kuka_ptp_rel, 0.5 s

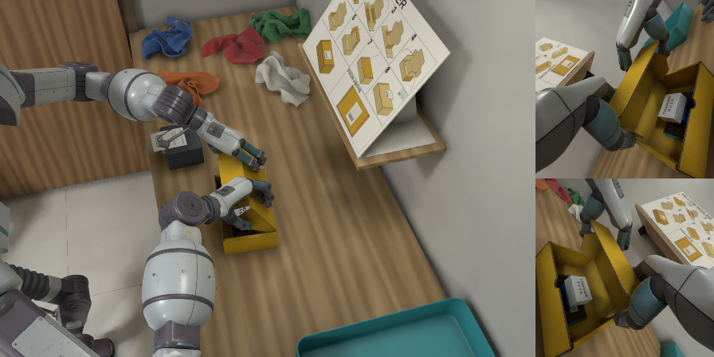R joints 87 50 -77 131 15 -64 47, 669 -55 141, 47 -5 -88, 72 59 36, 53, tips 22 22 153, 30 95 154, 6 94 154. L joints 57 48 -38 127 34 -54 6, 687 114 139, 48 -4 -88, -60 72 -36, 53, tips 22 -22 153, 29 -95 155, 6 -95 154. Torso joints 441. Base. Camera 501 -813 1239, 16 61 -78, 96 -26 0

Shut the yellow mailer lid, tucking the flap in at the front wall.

R: PTP_REL {A1 -6.17, A2 0.68, A3 -2.42, A4 1.47, A5 -17.92, A6 2.20, A7 1.14}
R: GRIP(50.1)
R: SET_index({index_x -0.3, index_y -1.4, index_z 1.1})
L: PTP_REL {A1 -8.60, A2 1.15, A3 0.98, A4 1.69, A5 -12.46, A6 10.83, A7 -0.54}
L: GRIP(49.9)
L: SET_thumb({thumb_x 0.0, thumb_y -1.0, thumb_z 0.1})
L: SET_index({index_x 0.6, index_y 1.3, index_z 0.1})
SET_torso({t1 0.9})
